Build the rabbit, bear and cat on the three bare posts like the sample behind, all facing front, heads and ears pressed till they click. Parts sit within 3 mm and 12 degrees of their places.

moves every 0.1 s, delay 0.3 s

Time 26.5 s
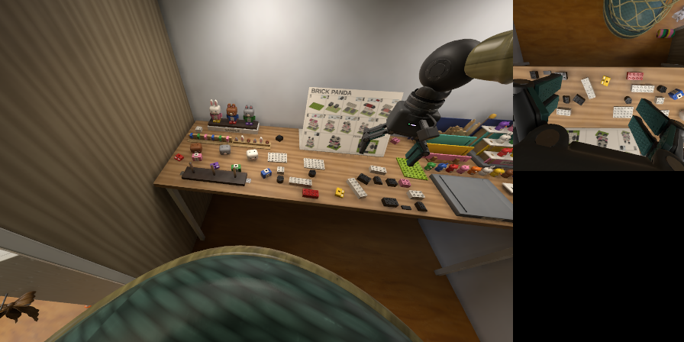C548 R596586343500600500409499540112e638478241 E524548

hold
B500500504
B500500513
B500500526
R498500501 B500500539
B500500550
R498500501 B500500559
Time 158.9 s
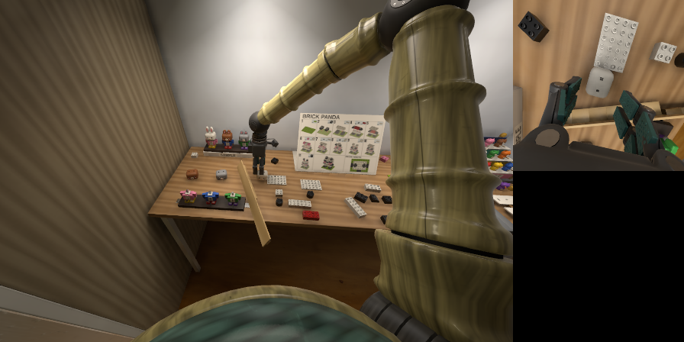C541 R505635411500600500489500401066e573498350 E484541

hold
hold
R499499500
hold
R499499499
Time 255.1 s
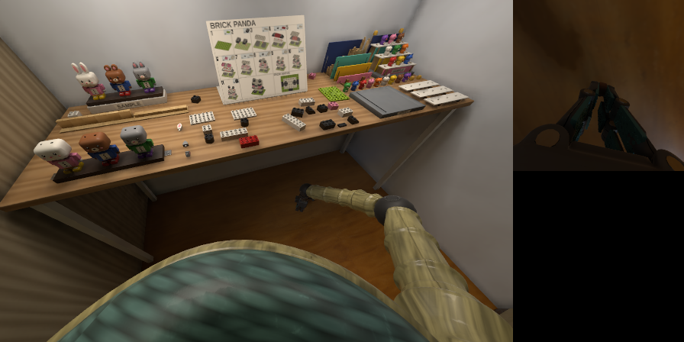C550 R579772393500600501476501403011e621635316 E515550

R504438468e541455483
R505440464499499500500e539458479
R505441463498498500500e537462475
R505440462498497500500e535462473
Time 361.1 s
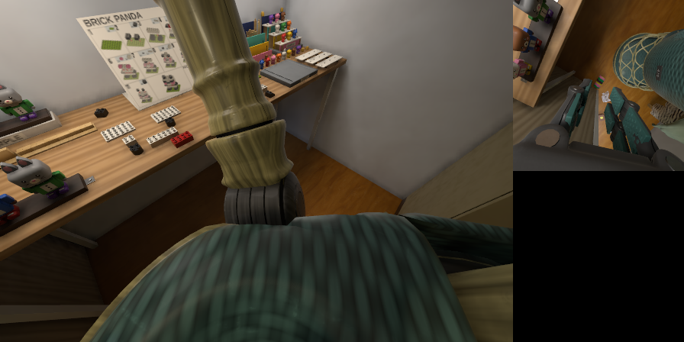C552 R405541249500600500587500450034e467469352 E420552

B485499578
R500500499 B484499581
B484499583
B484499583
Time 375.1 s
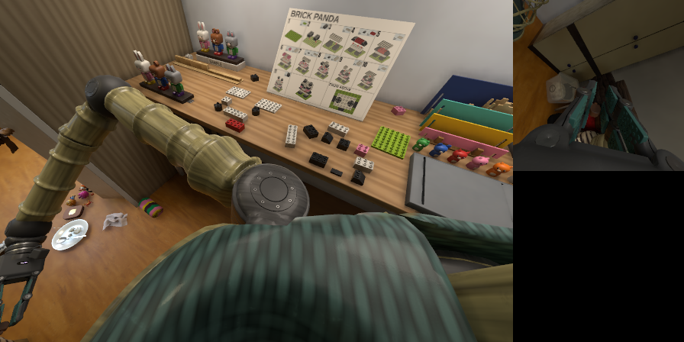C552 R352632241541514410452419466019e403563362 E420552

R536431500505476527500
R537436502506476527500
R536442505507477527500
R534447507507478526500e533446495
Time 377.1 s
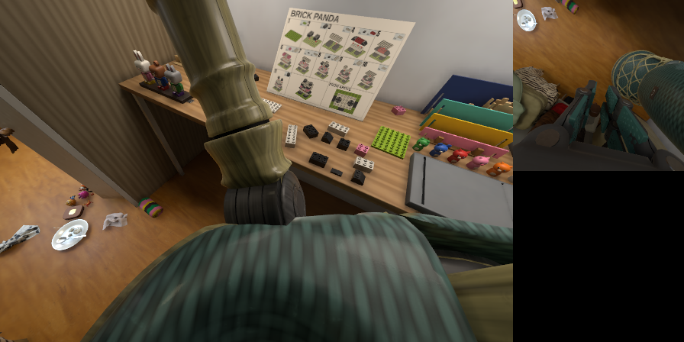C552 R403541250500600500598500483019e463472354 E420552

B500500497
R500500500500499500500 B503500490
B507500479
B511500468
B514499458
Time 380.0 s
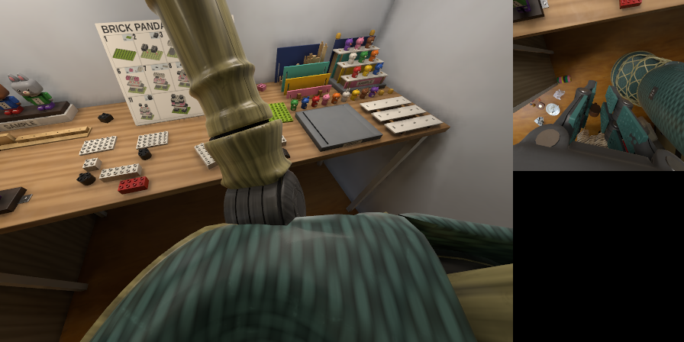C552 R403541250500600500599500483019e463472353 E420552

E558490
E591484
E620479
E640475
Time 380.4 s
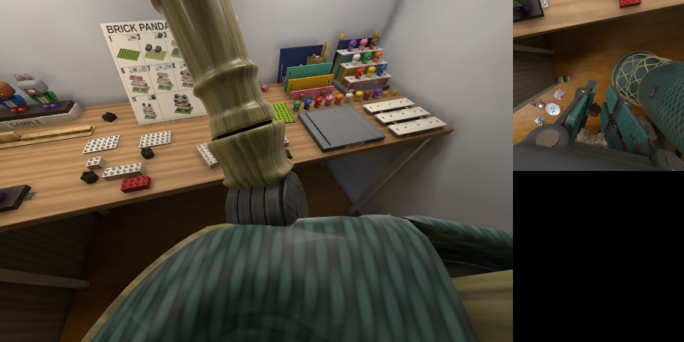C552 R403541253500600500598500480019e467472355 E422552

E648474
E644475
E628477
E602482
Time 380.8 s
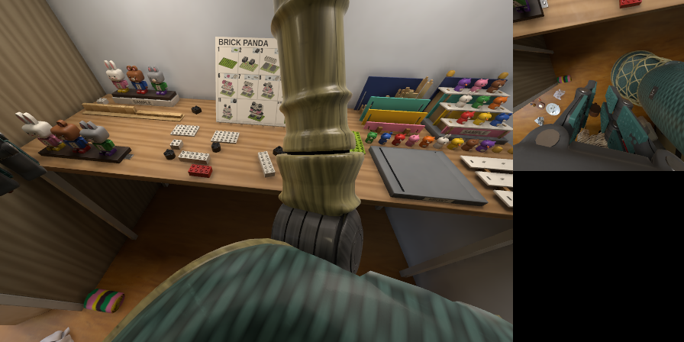C547 R423542293500600500579500439019e525474357 E448547

E567488
hold
hold
hold
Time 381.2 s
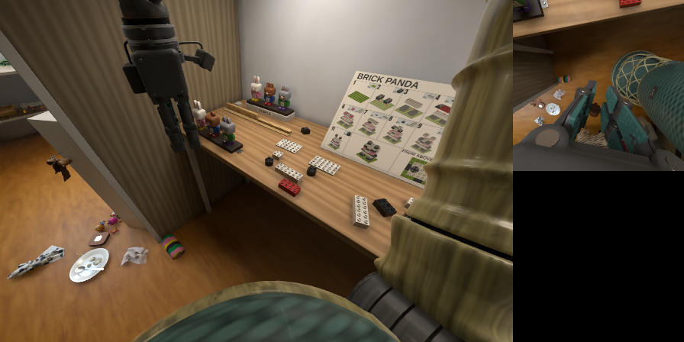C541 R471545325500600500533500406019e591476323 E481541

hold
hold
hold
R501500501
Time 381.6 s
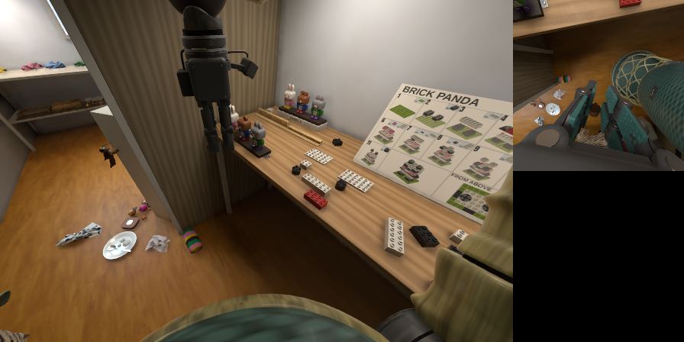C540 R483545328500600500521500402019e602476312 E488540

R505501505
R512504512500501500500
R524509523501504501500
R534514532502507501500
R540517538503511502500e536521500
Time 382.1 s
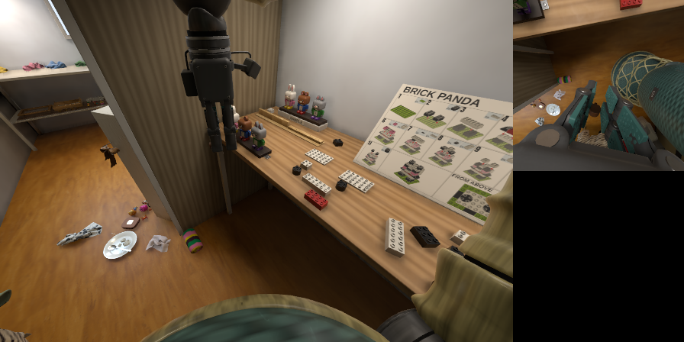C540 R484545329500600500521500402019e603477312 E488540

R541517541503515503500e538523498
R542518541504517503500e537523495
R543518541504517503500e535523494
R542518541504517504500e534523493
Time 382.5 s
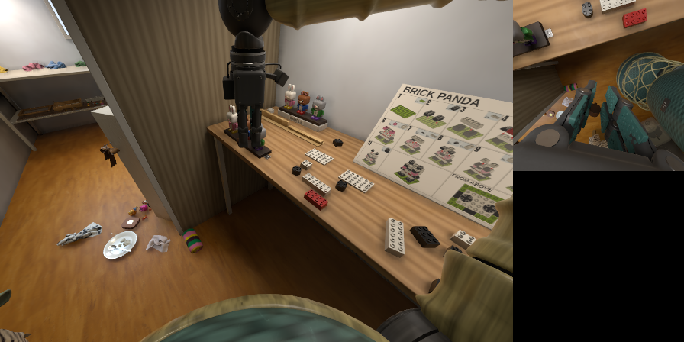C540 R500552344497600503508503400019e616484312 E488540

R542518542504518504500e532524494
R543518541503518504500
R543518542503517504500
R542518542503517505500
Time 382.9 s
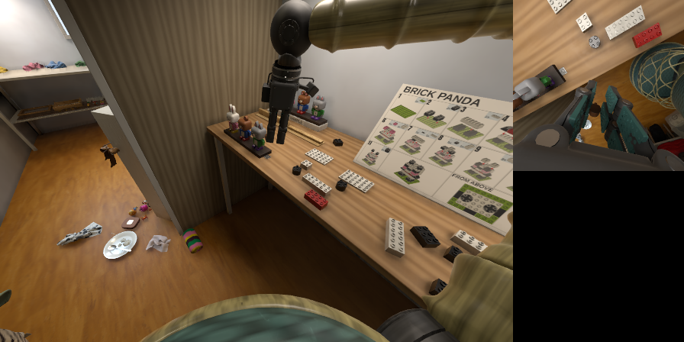C540 R518560362493599508482507402019e631494310 E488540

R542518542503518505500e525526495
R543518542503518505500e524527496
R543518542502518506500e521526496
R542517542502517506500e518524497
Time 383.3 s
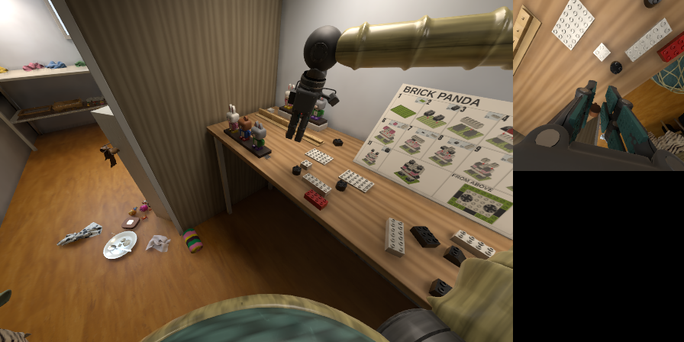C540 R537568380488598514457507410019e644505308 E488540

R542517542502517506500e516523498
R542518542502517506500e514522499
R542519542502515505500e511521500
R540521539501511504500e508518502
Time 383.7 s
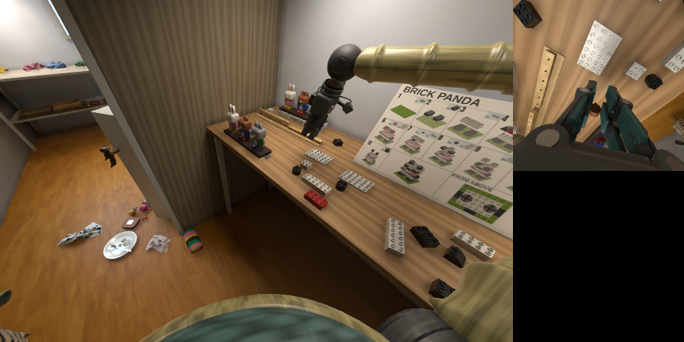C540 R555576398483597519435504424019e653517306 E488540

R534521534501506502500e505515505
R520521521501503500500
R507518508
R500509501
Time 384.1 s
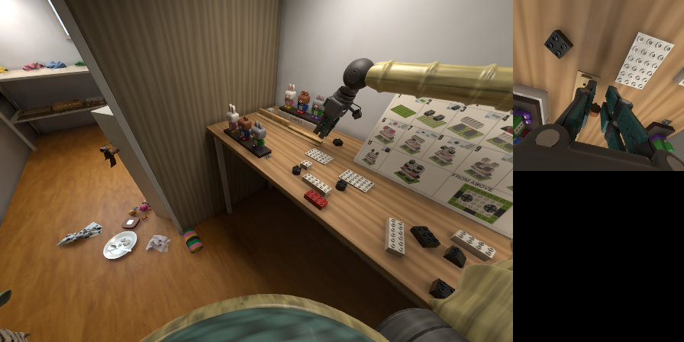C540 R571584414480595523423499437019e658525306 E488540

R499502500501500500500
hold
hold
hold
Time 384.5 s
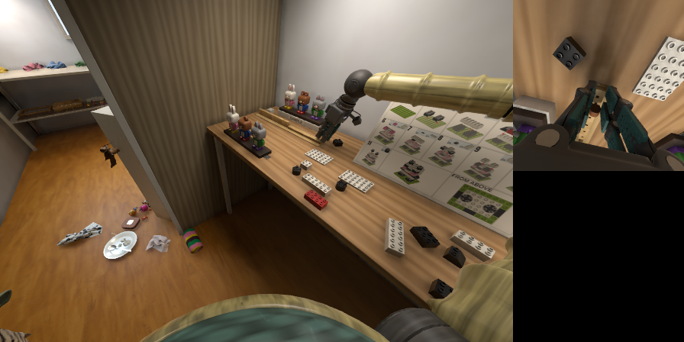C540 R576591419481595524421500439019e658529308 E488540

hold
R499498500
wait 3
R501504496
R502508493501500501500
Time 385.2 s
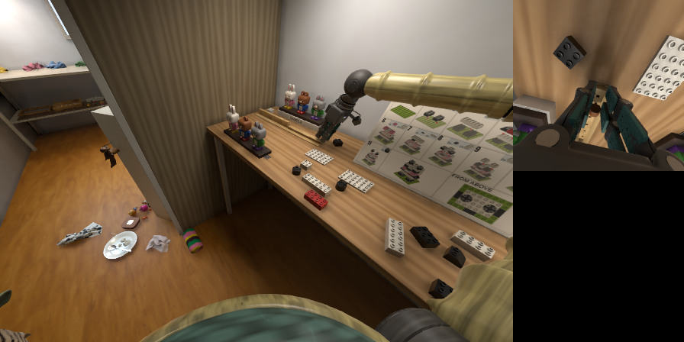C540 R576591419481595525421500439019e658529308 E488540

R502509494
R501509497
hold
R499506500
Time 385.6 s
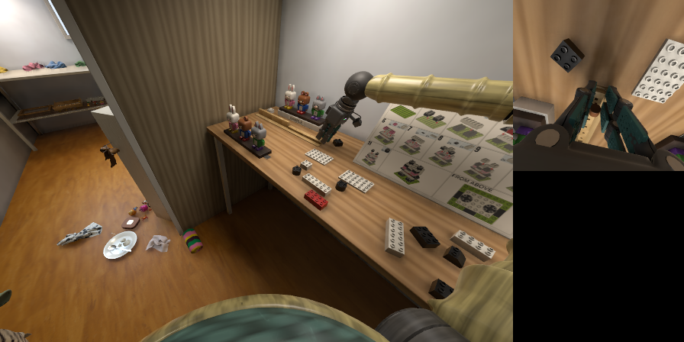C540 R577593418480595525421500439019e660530307 E488540

hold
hold
R499502500
R500498500
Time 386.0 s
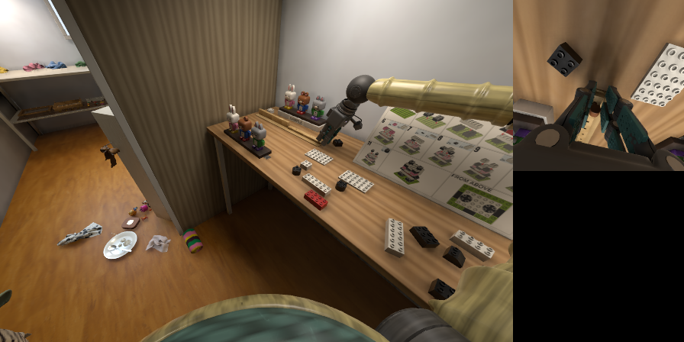C540 R577594418479594527421500439019e661532306 E488540

hold
R500498500
hold
R500499500
hold
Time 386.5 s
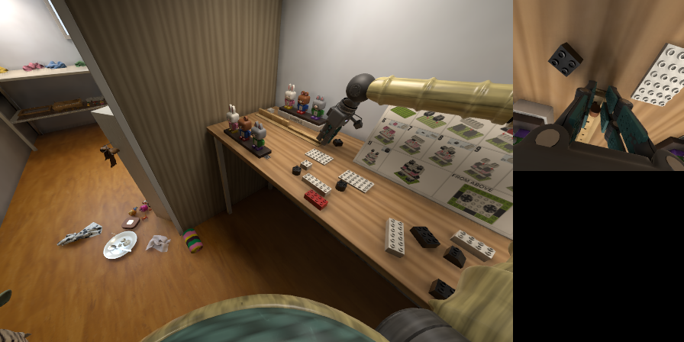C540 R577594417480595525421500439019e661531306 E488540

hold
R500500500
hold
R500503500
R500505500
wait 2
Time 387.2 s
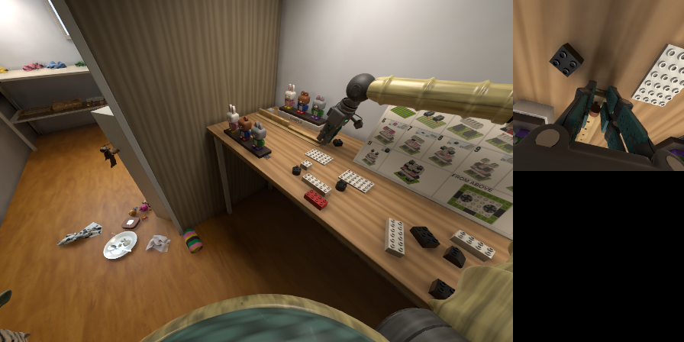C540 R578594418480595525421500439019e661531306 E488540

hold
hold
R499500499500500500513
hold
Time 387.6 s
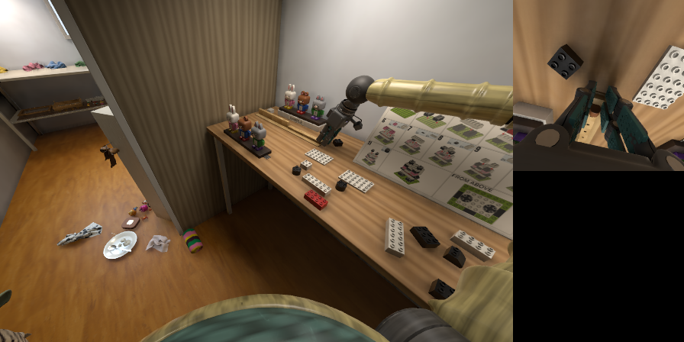C540 R578595418480595525421500439019e661531306 E488540

hold
R500499500
R500494500
R499486500
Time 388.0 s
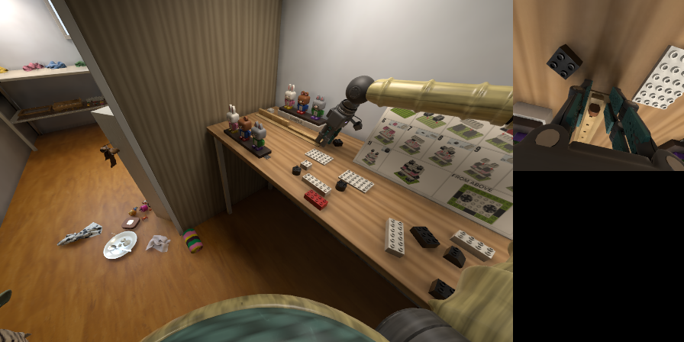C540 R578595417480595525421500439032e661531306 E488540

R499478500499502500500e497494500
R499475501497506500500e495491501
R499479503494516501495
R499487505490530503500
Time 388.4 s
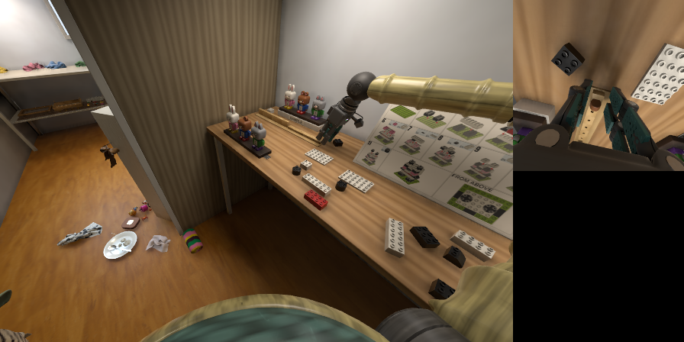C540 R578591418480595525421499439032e661530306 E488540

R498494505487539503500
R499498506487542502500e476474513
R499499506488543501500e475476514
R499499506489544500500e473476514
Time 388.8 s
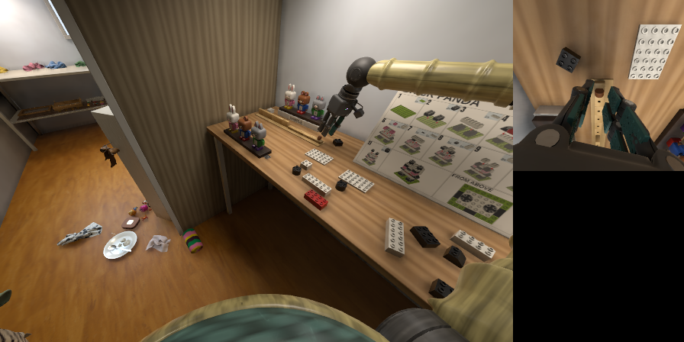C540 R578584419484597520406491468027e656523308 E488540

R499499506490544499500e471475514
R498500506490543497500e469476514
R498502506492539497500e471480514
R499505505494531497500e478486511
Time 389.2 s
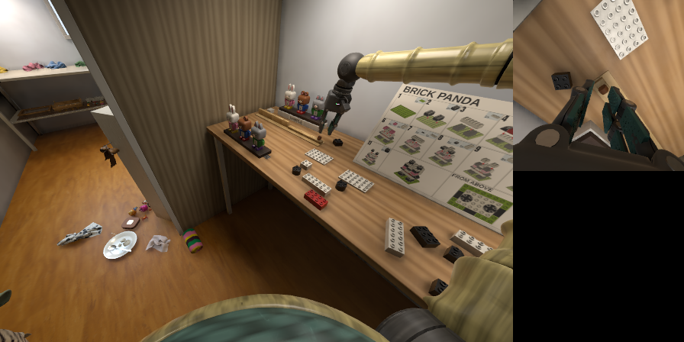C540 R577584422491599511404489525027e645512313 E488540

R500505502497520498500e486492507
R500503500499509499500
R500500500
hold
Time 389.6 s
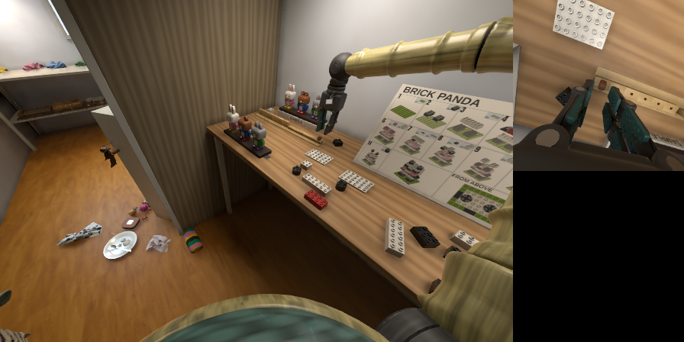C540 R577585424499600500436499577027e633504319 E488540

hold
hold
R499508501
R498517503500499499500
R499519502
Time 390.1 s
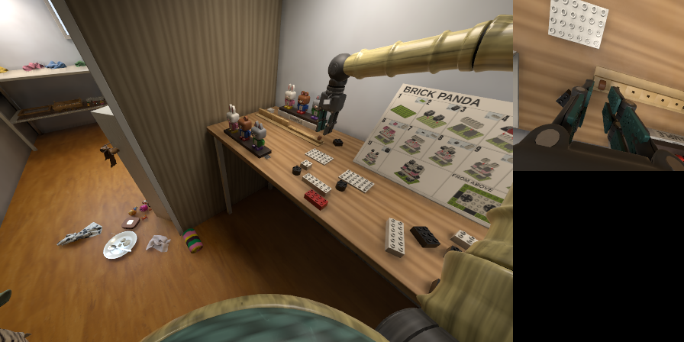C540 R577586424499600500439500579027e632503319 E488540

R499515501
R500507499e503505502
R499502499
hold
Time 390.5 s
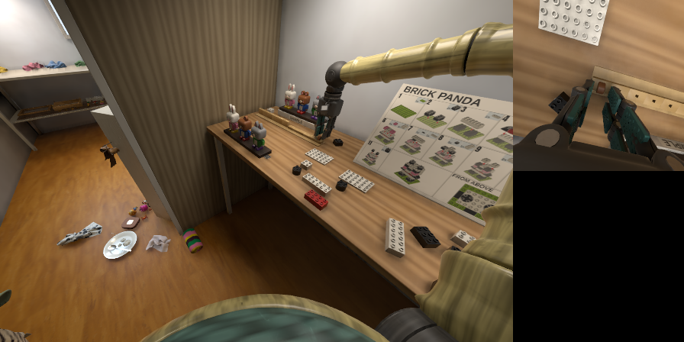C540 R577592425500600500439500579027e631504321 E488540

R499499500500500500473
hold
R500500500
hold
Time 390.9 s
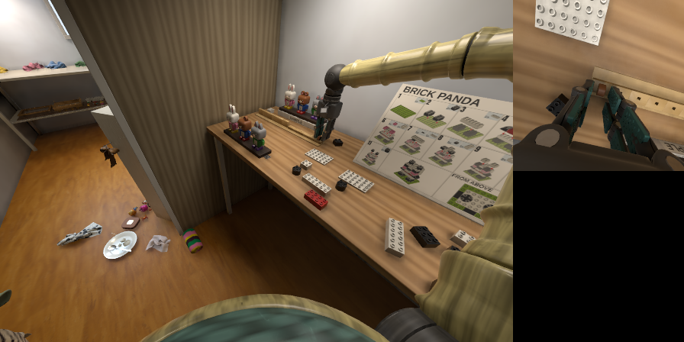C540 R576593425500600500438500579027e632505322 E488540

R500499499
R500496499
R500493500
R499491500
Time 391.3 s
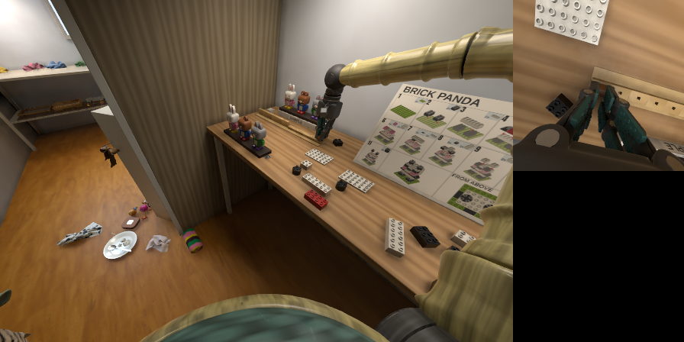C540 R576593425500600500438500579011e631505322 E488540

R499492500
hold
R500498500
hold
